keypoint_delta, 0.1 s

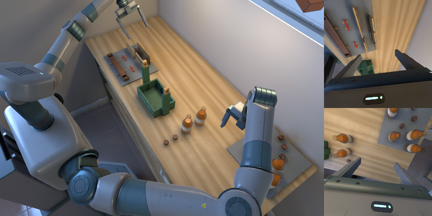R 314 767 375, 0 100 0, 63 0 -78, 128. L -151 797 1126, 42 88 -24, 80 -23 55, 128. Base. Camera 1034, 0 83 56, 100 0 0

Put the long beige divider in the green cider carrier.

R500499500500500501500500501 L533495491477524505467502512 B500500500
